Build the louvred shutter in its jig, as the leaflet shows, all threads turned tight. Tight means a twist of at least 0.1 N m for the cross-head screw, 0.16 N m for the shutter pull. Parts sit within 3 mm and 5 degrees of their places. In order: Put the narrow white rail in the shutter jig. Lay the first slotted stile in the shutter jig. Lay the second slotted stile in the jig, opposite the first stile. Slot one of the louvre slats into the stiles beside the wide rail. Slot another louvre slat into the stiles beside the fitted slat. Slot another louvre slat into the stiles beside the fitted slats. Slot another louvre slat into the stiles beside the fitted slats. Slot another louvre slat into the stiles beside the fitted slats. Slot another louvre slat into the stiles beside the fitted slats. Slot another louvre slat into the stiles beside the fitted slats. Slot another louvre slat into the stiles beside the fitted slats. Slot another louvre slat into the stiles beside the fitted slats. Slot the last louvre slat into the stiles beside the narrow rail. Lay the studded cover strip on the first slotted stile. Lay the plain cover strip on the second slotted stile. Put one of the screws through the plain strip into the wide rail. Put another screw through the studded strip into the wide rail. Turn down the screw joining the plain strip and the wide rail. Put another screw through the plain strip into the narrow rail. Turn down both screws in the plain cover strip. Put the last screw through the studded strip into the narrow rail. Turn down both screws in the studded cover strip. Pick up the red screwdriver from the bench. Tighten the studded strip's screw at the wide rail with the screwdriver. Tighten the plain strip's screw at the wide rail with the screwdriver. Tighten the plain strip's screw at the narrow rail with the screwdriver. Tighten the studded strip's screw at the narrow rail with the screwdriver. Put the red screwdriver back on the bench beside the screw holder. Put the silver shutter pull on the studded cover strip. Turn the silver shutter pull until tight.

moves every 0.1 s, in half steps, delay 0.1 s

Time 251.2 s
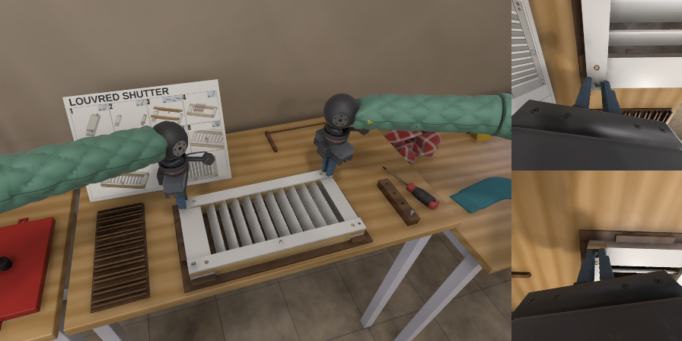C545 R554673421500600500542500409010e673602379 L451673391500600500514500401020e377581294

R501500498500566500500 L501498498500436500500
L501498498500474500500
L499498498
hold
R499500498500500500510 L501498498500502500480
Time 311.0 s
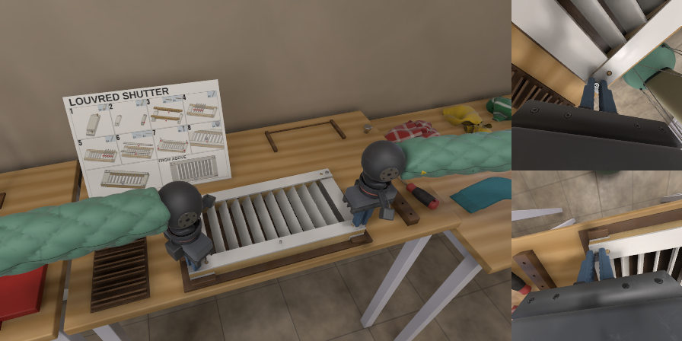C545 R567673374500600500402500481010e693607367 L464673345500600500573500432010e366586272

R499506496500614500500
R499506496500614500500e494504505
R499506496500612500500
R499506498498616499500
R499506498498616499500e496506505
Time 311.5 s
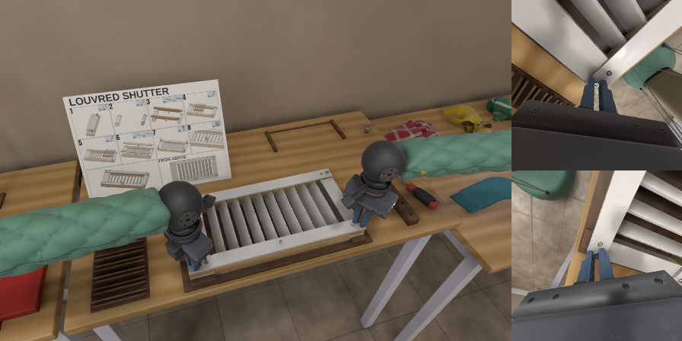C545 R567673374500600500432500573010e692607366 L464673345500600500573500432010e366587272

R499506498500614500500
R499506498500612500500
R499506498500612500500e496504505
R501506498500614500500
R499506498500616500500
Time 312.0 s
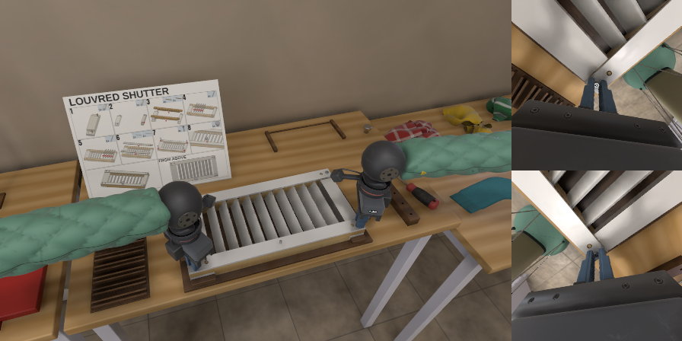C545 R567673374500600500527500596010e692608367 L464673345500600500573500432010e366586272

R499506498500614500500e492506506
R501506498500612500500
R501506498500614500500e497504503
R501508498500612500500
R499508498500612500500e492506506
